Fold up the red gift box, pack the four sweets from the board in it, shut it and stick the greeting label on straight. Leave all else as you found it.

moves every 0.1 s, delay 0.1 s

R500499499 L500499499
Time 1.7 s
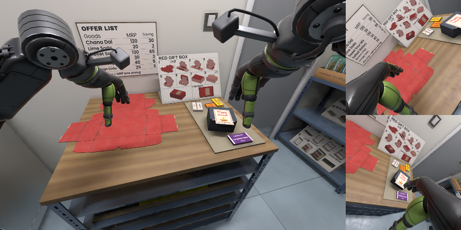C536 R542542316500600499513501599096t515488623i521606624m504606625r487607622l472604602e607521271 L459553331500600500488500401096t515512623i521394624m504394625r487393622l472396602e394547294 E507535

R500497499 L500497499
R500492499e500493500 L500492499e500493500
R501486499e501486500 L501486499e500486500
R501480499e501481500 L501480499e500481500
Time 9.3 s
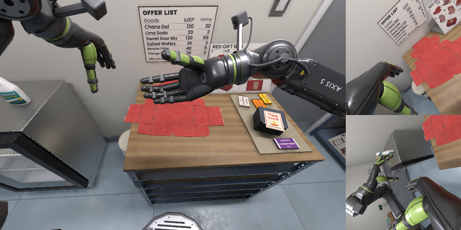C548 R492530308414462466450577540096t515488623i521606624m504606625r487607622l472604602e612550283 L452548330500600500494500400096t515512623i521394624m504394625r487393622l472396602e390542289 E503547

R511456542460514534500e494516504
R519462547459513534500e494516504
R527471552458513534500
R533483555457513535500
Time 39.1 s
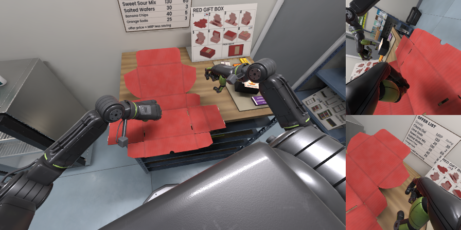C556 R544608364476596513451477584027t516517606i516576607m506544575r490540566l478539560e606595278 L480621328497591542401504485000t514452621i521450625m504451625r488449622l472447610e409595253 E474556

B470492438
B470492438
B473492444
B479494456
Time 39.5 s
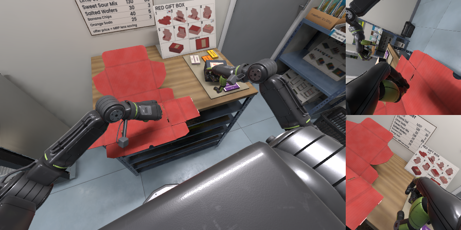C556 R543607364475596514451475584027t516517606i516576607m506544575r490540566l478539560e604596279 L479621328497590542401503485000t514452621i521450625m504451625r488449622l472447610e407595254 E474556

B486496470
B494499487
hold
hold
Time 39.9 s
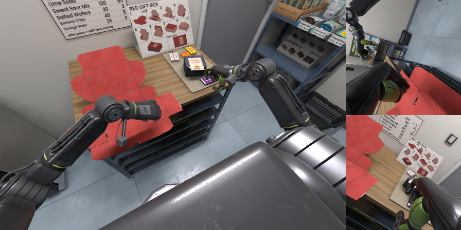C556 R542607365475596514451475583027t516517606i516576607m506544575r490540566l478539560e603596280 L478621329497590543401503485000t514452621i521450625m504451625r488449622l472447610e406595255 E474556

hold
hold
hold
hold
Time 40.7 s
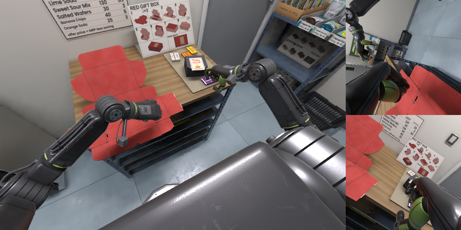C556 R543607365476596514451476584027t516517606i516576607m506544575r490540566l478539560e605596279 L479621329497591542401504485000t514452621i521450625m504451625r488449622l472447610e407595254 E474556

E519497
E548493
E576488
E590486
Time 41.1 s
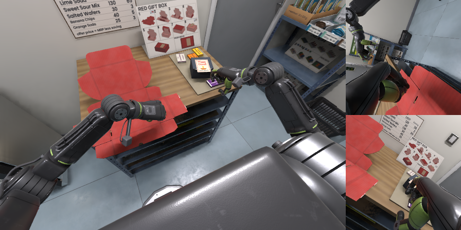C555 R553608361477596515457476587027t516517606i516576607m506544575r490540566l478539560e608596271 L487621330500591542400504493000t514452621i521450625m504451625r488449622l472447610e409595261 E478555

E581487
E553492
hold
hold
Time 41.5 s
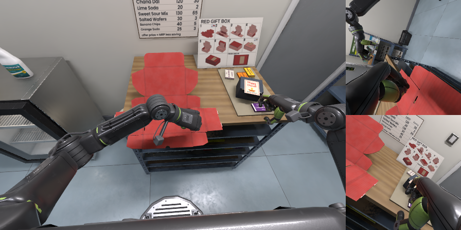C552 R595609334483596522489476596027t516517606i516576607m506544575r490540566l478539560e616597231 L522623328515591540404504527000t514452621i521450625m504451625r488449622l472447610e426596289 E498552

hold
hold
hold
hold
R477504494502499499500 L489501508497498501500t505476487i498518492m500507496
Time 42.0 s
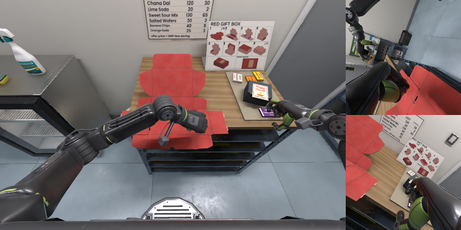C552 R599609331484596523493476597027t516517606i516576607m506544575r490540566l478539560e616597227 L525623327516591539405504530000t514452621i521450625m504451625r488449622l472447610e428596291 E500552

R454509489505498498500 L479502516493496501500t503493497i499502499m500492501r499487503l497489502
R445511488506498498500 L475503519492495501500t501530507i502470504m498464505r498467505l496468501
R446511488505498499500 L475503519492494502500t499552504i502455501m499452503r499456501l499458495
R448512488505498499500 L476503520492494502500t502553501i500454498m501459500r501460496l502465491
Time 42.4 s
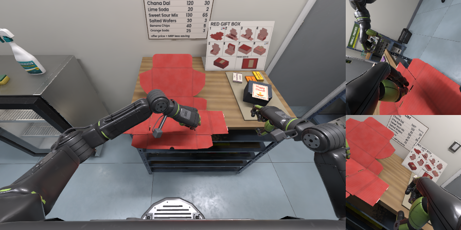C552 R580613327486595529490469595027t516517606i516576607m506544575r490540566l478539560e610603223 L517624333512594531403504524020t514466626i522433629m503429629r486426627l468424612e425595292 E500552

R449512488505498498500 L477503520492495502500t501535495i498472495m502479497l503482493
R448512488506498498500e461525491 L476503519493495502500m501488497r501489497l502491495
R447511488506498499500 L475503519493495501500l501496498
R447511488505498499500 L475503519492495501500m500496499
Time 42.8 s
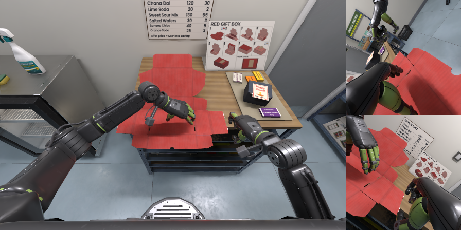C552 R557619322487592536486462591027t516517606i516576607m506544575r490540566l478539560e596614219 L506626342507598520401504516096t515511623i521395625m504396626r487394622l472397603e422592293 E500552

R447511488505498498500 L476503520492495502500i500499500
R448512488505498498500 L476504520493495502500
R448511488506498498500e461507483 L476503520493494502500
R450513489506498498500e476502488 L477504518493494502500
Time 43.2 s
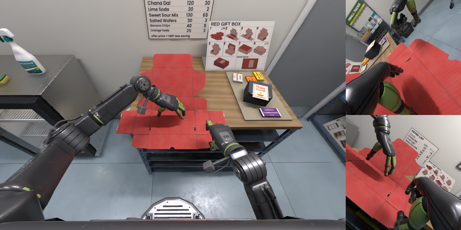C552 R535624318488589543483455588027t516517606i516576607m506544575r490540566l478539560e576621213 L496628351504600509400504507096t515512623i521395625m504394626r487393621l472395602e423589295 E500552

R456516490505498499500e490500495 L480506516493496502500
R471523495503499500500e499500498 L487509511496497501500
R486529500502499500500e506499501 L494513505498498501500
R496532503e509499504 L498515501
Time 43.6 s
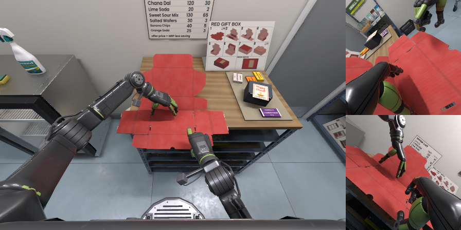C552 R518633315488587548480450584027t516517606i516576607m506544575r490540566l478539560e569622209 L489632357502600500400502501096t515512623i521396625m504394626r487393621l472396602e425586297 E500552

R500531506e505500504 L500515499
R501520510 L500514498
R501506513 L500510499
R500499514 L500510499
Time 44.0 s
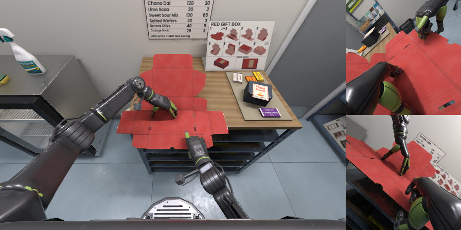C552 R518644319488586549480450584027t516517606i516576607m506544575r490540566l478539560e571622211 L488638357503600500400503501096t515512623i521396625m504394625r487393621l472396602e426588297 E500552

R500499514 L500513499
R501499509 L499513498
L499513498t500498501
hold
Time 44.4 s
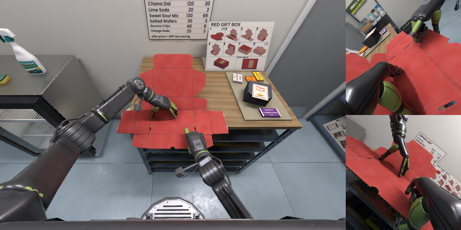C552 R518644324488586549480450584027t516517606i516576607m506544575r490540566l478539560e571623218 L489638358504600501400504501096t515514622i521396625m505395625r487393621l472396602e427589297 E500552

Lm498498501
hold
Lt500497501m498497501
R501500502
R501501503 Lt501496501
Lm498496501
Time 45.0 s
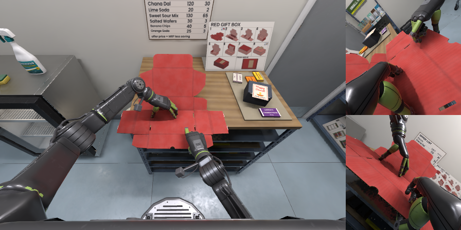C552 R518644324488586549480450584027t516517606i516576607m506544575r490540566l478539560e571623218 L489638358504600501400504501096t515514622i521396625m505395625r487393621l472396602e427589297 E500552

hold
Lt501495502m497496502
hold
hold
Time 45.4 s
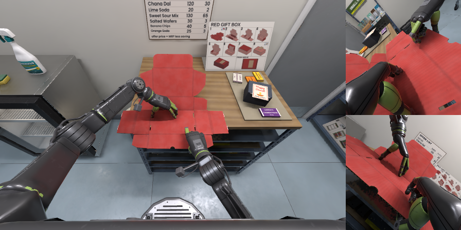C552 R518644325488586549480450584027t516517606i516576607m506544575r490540566l478539560e571624218 L489638358504600501400504501096t515513622i521396625m505394625r487393621l472396602e427589297 E500552

R501498501499500500500
R501487503497499499500 L500515499m497496500
R500476506494498499500 L500516499
R500472510492497498500
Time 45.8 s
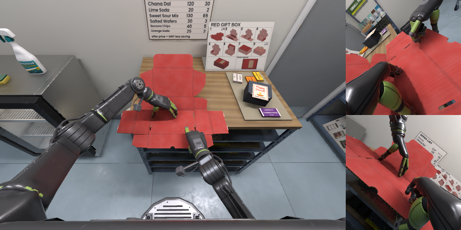C552 R518642325489587547479451585028t517517607i516576607m506544575r490540566l478539560e573624221 L489638358505600501400505501096t515512623i521396625m505394626r487393621l472396602e427589297 E500552

R499472515492496498500t499501499 Lt500496501
R499475520492496498500 L499516498m497496500
R499479524492497498500t499502498
R499484528492497498500t500503498
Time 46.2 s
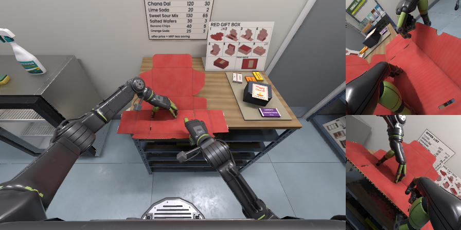C552 R518632330489593536473462589029t516516608i516576607m506544575r490540566l478539560e575624237 L489638359504600501400504501096t516513623i521396625m503394625r487393621l472396602e427589297 E500552

R498490531492497498500
R499497532492497498500 Lm500496500
R500503532492497497500t499503498 Lm500496501
R500509531492497497500 Lt500496501
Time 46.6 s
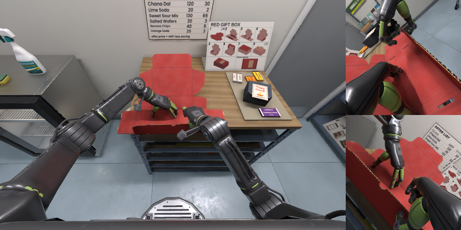C552 R517628341491596525468474591028t517517607i516576607m506544575r490540566l478539560e573621255 L489638359504600501400504500096t515512623i521396625m502393625r487393621l472396602e427589297 E500552

R500513527493497498500 Lm501496501
R500510517 Lt500496501
R501503505 Lt500495501
R501495492503501501500t498501499 Lm501497501
